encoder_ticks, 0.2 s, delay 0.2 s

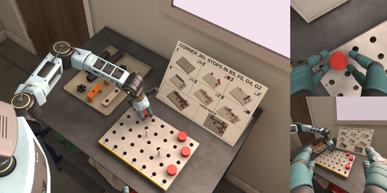R joints 21 36 7 126 -77 72 -117, 439 -129 321, 31 94 -15, 95 -32 -2, 112, tips 19 -66 131, 19 66 131, -19 66 131, -19 -66 131. L joints 89 69 -97 105 -101 74 -38, 501 333 53, 20 3 -98, 24 -97 2, 42, tips 18 29 131, 19 -29 130, -19 -29 131, -19 28 131. Torso joints 682. Base. Camera 382 -401 1192, 10 58 -81, 99 -16 0
2287,2460,2129,3478,1173,2867,715,112,19,-66,131,19,66,131,-19,66,131,-19,-66,131,3060,2830,939,3243,894,2888,1620,42,18,29,131,19,-29,130,-19,-29,131,-19,28,131,682,0,0,2048

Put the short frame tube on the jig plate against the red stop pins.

2287,2460,2129,3479,1172,2867,716,112,19,-66,131,19,66,131,-19,66,131,-19,-66,131,3098,2892,975,3244,956,2964,1582,43,18,30,131,19,-30,130,-19,-31,131,-19,30,131,682,0,0,2048
